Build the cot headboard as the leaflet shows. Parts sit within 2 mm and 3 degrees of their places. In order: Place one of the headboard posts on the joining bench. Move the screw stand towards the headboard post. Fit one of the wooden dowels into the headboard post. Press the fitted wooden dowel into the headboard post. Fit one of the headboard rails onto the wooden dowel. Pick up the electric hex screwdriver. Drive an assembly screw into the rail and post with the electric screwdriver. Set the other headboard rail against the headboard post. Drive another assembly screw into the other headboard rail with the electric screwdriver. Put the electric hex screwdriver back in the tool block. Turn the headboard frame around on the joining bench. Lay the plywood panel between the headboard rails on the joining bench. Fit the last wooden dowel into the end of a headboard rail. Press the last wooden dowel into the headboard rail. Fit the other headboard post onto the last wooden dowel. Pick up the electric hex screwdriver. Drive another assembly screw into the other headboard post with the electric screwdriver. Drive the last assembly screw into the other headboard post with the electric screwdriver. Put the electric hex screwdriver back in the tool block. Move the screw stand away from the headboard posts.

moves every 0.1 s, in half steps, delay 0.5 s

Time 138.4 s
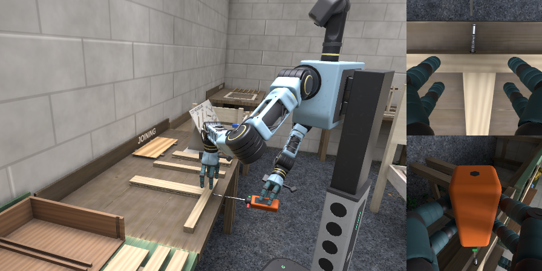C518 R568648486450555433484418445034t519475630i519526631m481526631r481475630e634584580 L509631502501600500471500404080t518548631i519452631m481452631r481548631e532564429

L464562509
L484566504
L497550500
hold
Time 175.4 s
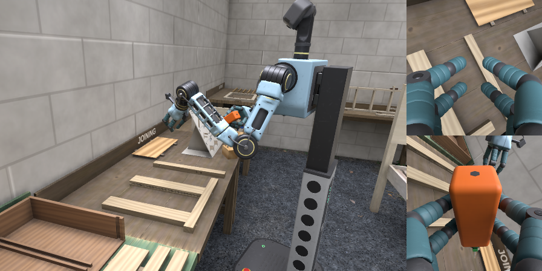C518 R537582569418517446456422543034t518475629i519526631m481526630r481476630e645576642 L470579540469575558571478567019t519518631i519483631m481482631r481517631e542587488

hold
hold
L502500499
L501500497
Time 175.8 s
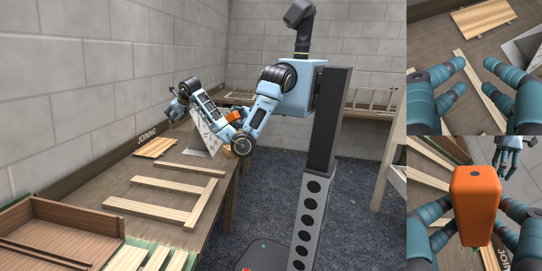C518 R537582569418516446456422543034t518475629i519526631m481526630r481476630e645576642 L471575545469572562574478563020t519518631i519482631m481482631r481517631e541587490

hold
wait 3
B496500497
B484503487
B469506474
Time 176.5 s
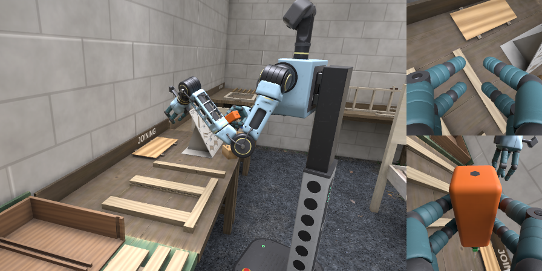C518 R537582569418516446456422543034t518475629i519526631m481526630r481476630e645576642 L470576545469572562574478563020t519518631i519482631m481482631r481517631e541587490

B457509464
B452510461
B455510464
B466507472
B483504485
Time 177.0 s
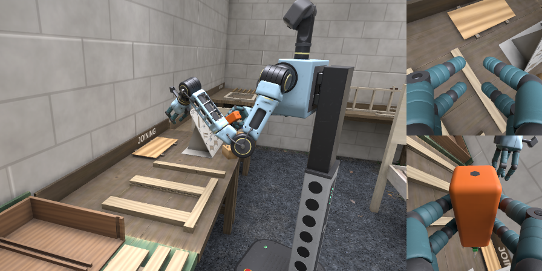C518 R539582569416517448456422545034t518475629i519526631m481526630r481476630e649576639 L473576546471572563576478561020t519518631i519482631m481482631r481517631e543587489

hold
hold
hold
Rt500538481i501445454m501445456r501553454
